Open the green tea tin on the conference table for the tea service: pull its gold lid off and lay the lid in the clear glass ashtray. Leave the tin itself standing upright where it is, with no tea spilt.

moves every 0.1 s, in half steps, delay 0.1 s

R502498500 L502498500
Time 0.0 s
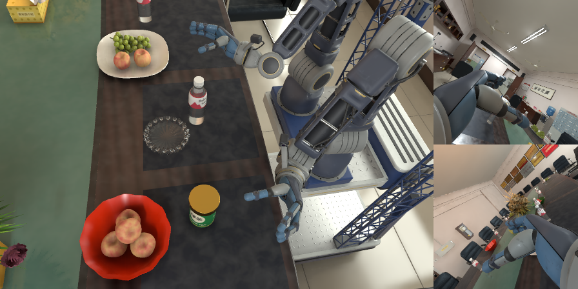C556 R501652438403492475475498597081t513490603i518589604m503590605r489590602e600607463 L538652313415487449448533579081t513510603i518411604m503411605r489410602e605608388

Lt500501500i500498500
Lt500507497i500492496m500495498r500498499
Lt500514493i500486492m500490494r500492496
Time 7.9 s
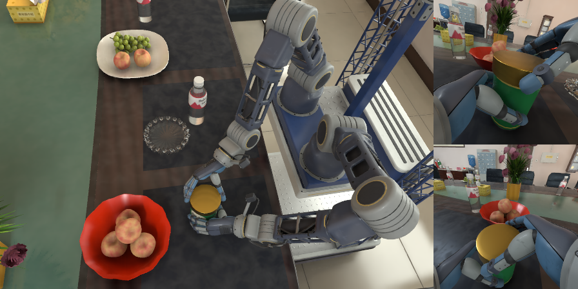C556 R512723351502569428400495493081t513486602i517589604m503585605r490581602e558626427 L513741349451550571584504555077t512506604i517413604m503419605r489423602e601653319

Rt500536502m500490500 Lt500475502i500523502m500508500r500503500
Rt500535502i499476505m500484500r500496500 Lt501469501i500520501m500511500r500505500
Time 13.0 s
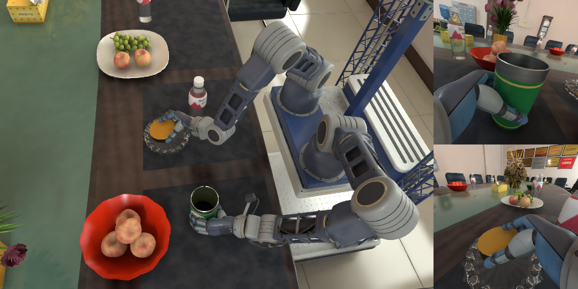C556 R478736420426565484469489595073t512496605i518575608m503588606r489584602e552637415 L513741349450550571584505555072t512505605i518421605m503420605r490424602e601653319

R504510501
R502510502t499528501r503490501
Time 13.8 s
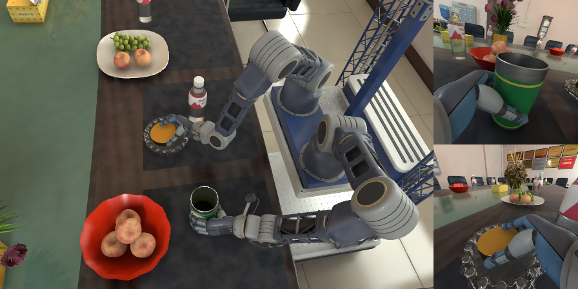C556 R478741420424563483469487594073t512496605i518575608m503588606r489584603e550641412 L513741349450550571584505555072t513505605i517421605m503420605r490425602e601653319

R502510500
R502510500 Lt500467501
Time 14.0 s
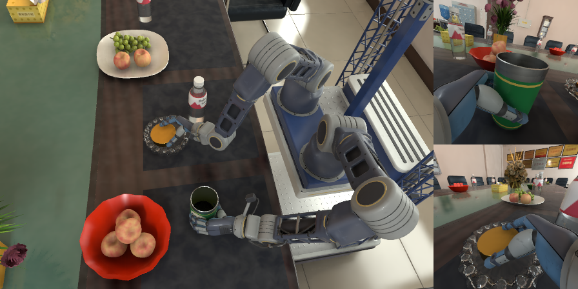C556 R478743420424563483469487594073t512496605i518575608m503588606r489584603e549642412 L513741349450550571584505555072t514505605i517421605m503420605r490425602e601653319

R502510502
R502510502
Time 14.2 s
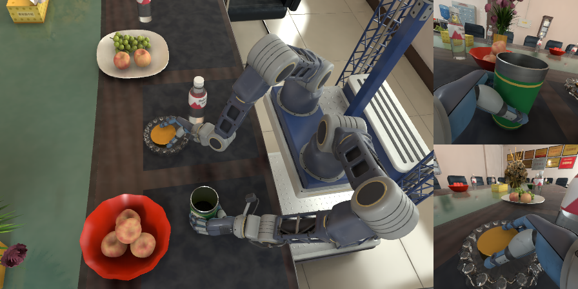C556 R478744420424563483469487594073t512496605i518575608m503588606r489584603e548643411 L513741349450550571584505555072t513505605i517421605m503420605r490425602e601653319

R500512502
R502496502t500528501r501490502 L502498500500500500500
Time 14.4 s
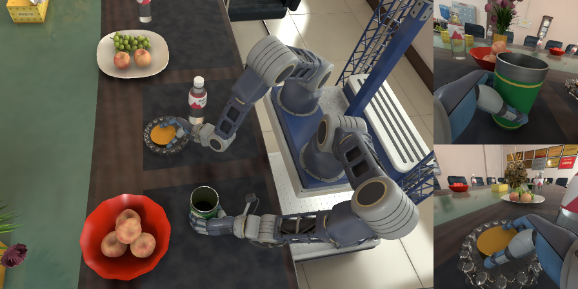C556 R478744420424562484469487594073t513496605i519575608m503588606r490584603e548644411 L513741349450550571584505555072t513505605i517421605m503420605r490425602e601653319

Lt499468501r501506501
R502496502
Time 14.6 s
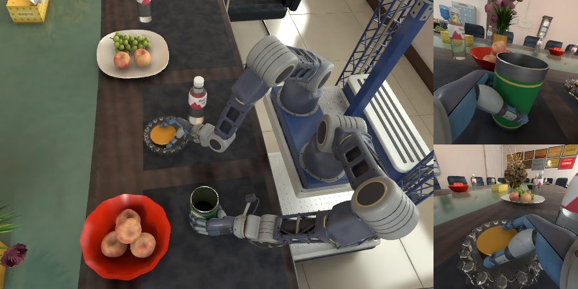C556 R478744420424563484469487594073t513496605i518575608m503588606r490584603e548644411 L513741349450550571584505555072t513505605i517421605m503420605r490425602e601654319

hold
Lt498468501m501514499r501505500
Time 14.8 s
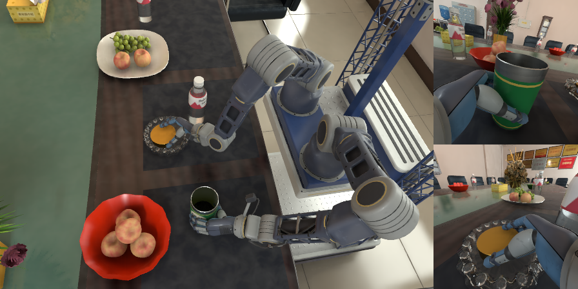C556 R478744420424563484469487594073t513496605i518575608m503588606r490584603e548644411 L513741349450550571584505555072t513505605i517421605m503420605r490425602e601654319

hold
Rt499516502i498499500m503486501r501495501 Lt499481503i499513501m500509500r501503500
Rt500503500i499500500m501498500r500499500 Lt500497501i500502500m500501500r500501500
Rt500498500i500502500m500502499r500502500 Lt501501499i500498500m499498500r500498500
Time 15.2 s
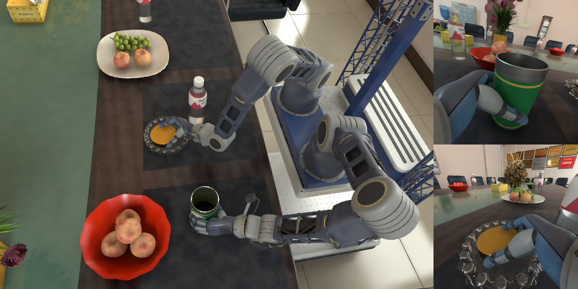C556 R478744420424563483469487594073t513496605i519575608m503588606r490584603e548644411 L513741349450550571584505555074t512507604i517420605m504420605r490425602e601653319

Rt500497499i500504499m500503498r500503500 Lt501501499i500497500m500496500r500496500
Lt500506497i500492500m500489499r500488500
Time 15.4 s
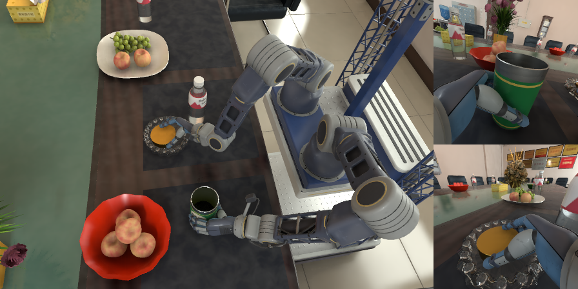C556 R478744420424563483469487594076t513494604i519575608m502590605r489585603e548644411 L513741349450550571584505555077t513508604i518418605m503418605r489423602e601653319

Rt500499500 Lt499518490i500475488m500476490r500474492
Ri500503500m500501500 Lt499521486i500480489m500481490r500473489
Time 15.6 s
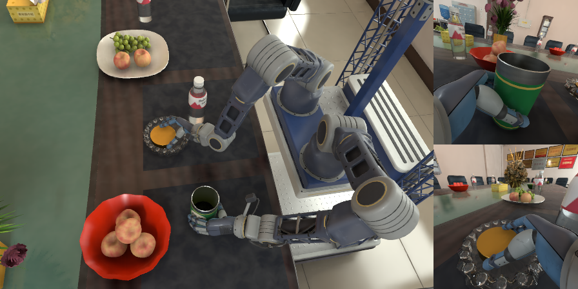C556 R478744420424563483469487594078t513493604i518575608m502591604r490587603e548644411 L513741349450550571584505555081t513511602i518412605m503412605r489416602e601653319

Rm500498501 Lt499514491i500486491m500488492r500482490
Lt500505496i500492493m500493495r500492494
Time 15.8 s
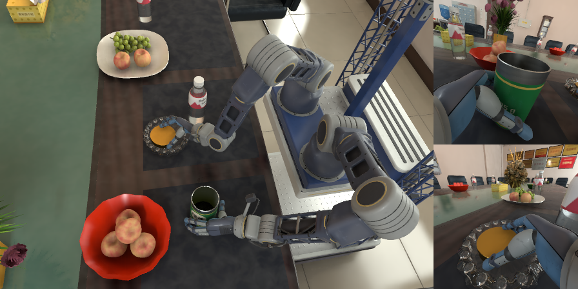C556 R478744420424563483469487594079t513492604i518577608m503591604r490587603e548644411 L513741349450550571584505555081t512526594i517397597m503398597r489398595e601653319

Rr500501499 Li500496496r500497497
Li500499498
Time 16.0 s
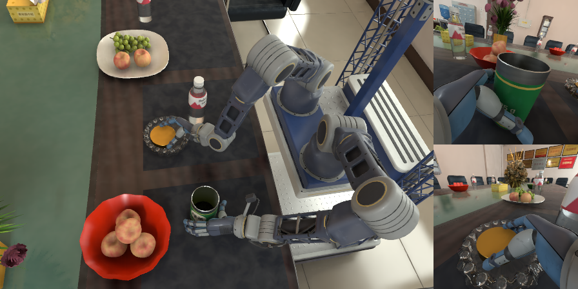C556 R478744420424563483469487594079t513492604i519578607m503590605r490587603e548644411 L513741349450550571584505555081t512528592i518393593m503395595r489394592e601653319

Rm500499501 Lt500500499
hold
Rm500498501
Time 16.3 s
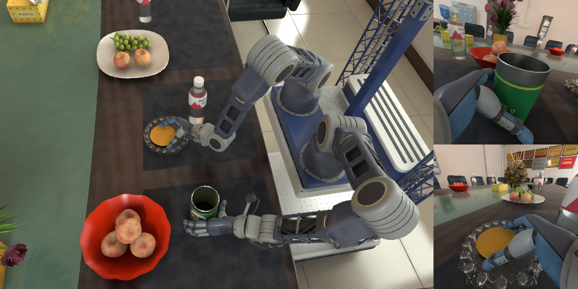C556 R478744420424563483469487594079t513492604i519578607m503590605r490587603e548644411 L513741349450550571584505555081t513528592i518393592m503393594r489392590e601653319

hold
hold
Rr499502500
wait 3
Rt501501500
hold
hold
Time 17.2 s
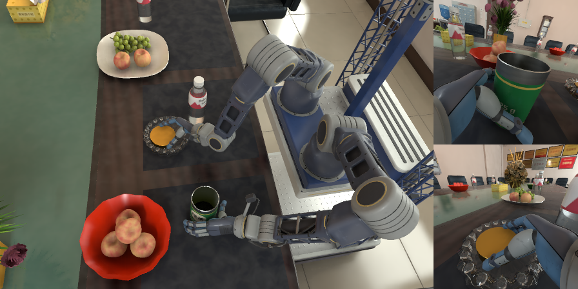C556 R478744420424563483469487594079t513492604i519578607m503589606r490588603e548644411 L513741349450550571584505555081t513528591i518393592m503393594r489392590e601653319

Rt500501500
Rm500498500r499500500
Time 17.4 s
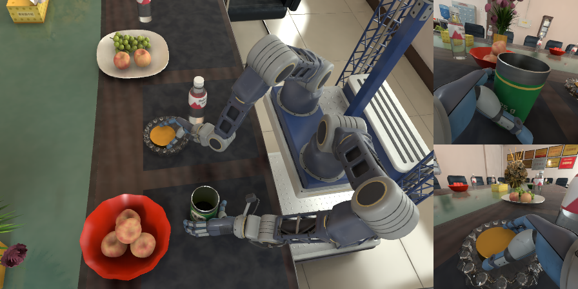C556 R478744420424563484469487594079t514492604i519578607m503589606r490588603e548644411 L513741349450550571584505555081t513528591i518393592m503393594r489392590e601653319

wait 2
Rt500502500
hold
Rt499502500
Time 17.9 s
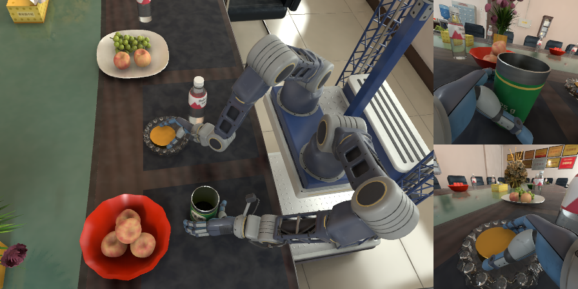C556 R478744420424563484469487594079t514492604i519578607m503588606r490588603e548644411 L513741349450550571584505555081t513528591i518393592m503393594r489392590e601653319

Rt499502500m500499499
Rt499504500
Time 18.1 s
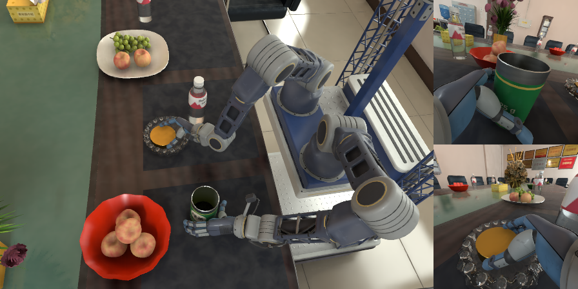C556 R478744420424563484469487594078t514493604i519578607m503588606r490588603e548644411 L513741349450550571584505555081t513528591i518393592m503393594r489392590e601653319

Rt500504501
hold
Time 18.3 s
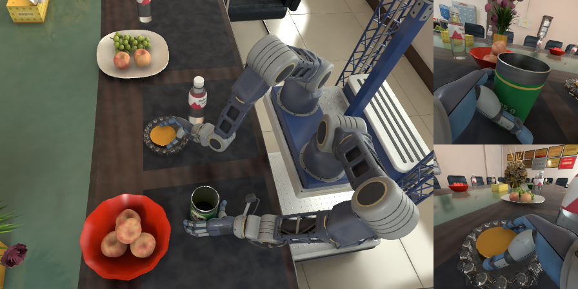C556 R478744420424563484469487594077t513494604i519578607m502589605r490588603e548644411 L513741349450550571584505555081t513528591i518393592m503393594r489392590e601653319

Rt500503501m501498501
hold
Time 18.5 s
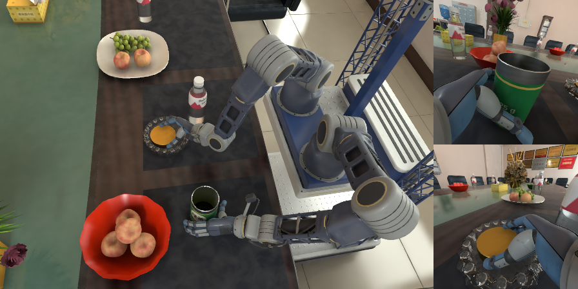C556 R478744420424563484469487594077t514494604i519578607m502590604r490588603e548644411 L513741349450550571584505555081t513528591i518393592m503393594r489392590e601653319

Rm501497501r500500499
Rt500502500m500496501
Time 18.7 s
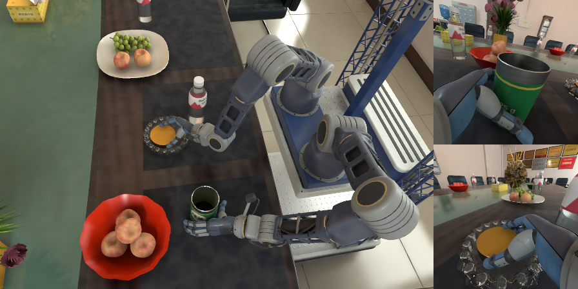C556 R478744420424563484469487594077t514495604i519578607m503590605r490588603e548644411 L513741349450550571584505555081t513528591i518393592m503393594r489392590e601653319

hold
Rm500496501
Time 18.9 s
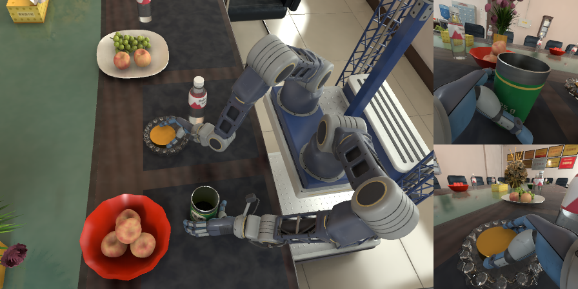C556 R478744420424563483469487594077t514495604i519578607m503590605r490586603e548644411 L513741349450550571584505555081t513528591i518393592m503393594r489392590e601653319

Rr499502500
Rm500496501
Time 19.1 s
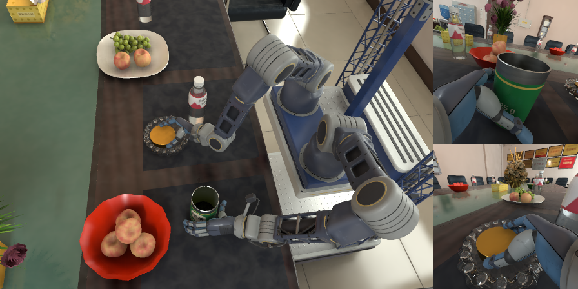C556 R478744420424563483469487594077t514495604i519578607m503589605r490586603e548644411 L513741349450550571584505555081t513528591i518393592m503393594r489392590e601653319

hold
Rm500496501
hold
hold
hold
Rr499502500
Rm500495501
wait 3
Rr499500499
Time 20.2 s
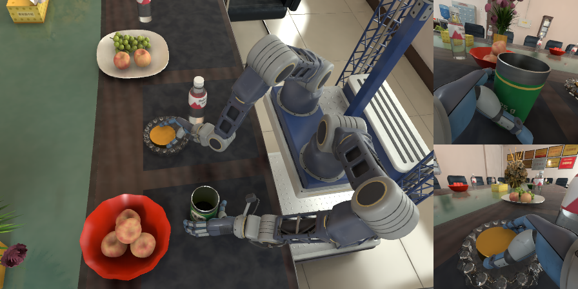C556 R478744420424563484469487594076t514495604i519578607m503589606r490588603e548644411 L513741349450550571584505555081t513528591i518393592m503393594r489392590e601653319

hold
R502496502m500495500
R502488502
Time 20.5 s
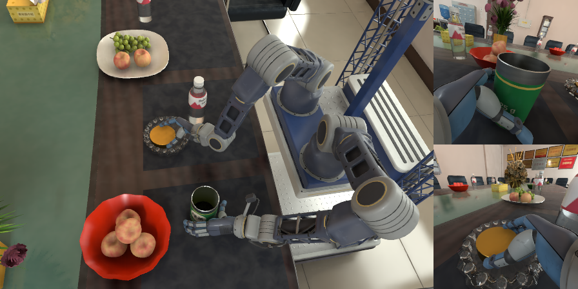C556 R478744420424563483469487594076t514495604i519578607m503589606r489587603e548644411 L513741349450550571584505555081t513528591i518393592m503393594r489392590e601653319

R502480502 L505494497
R502472500 L513486486
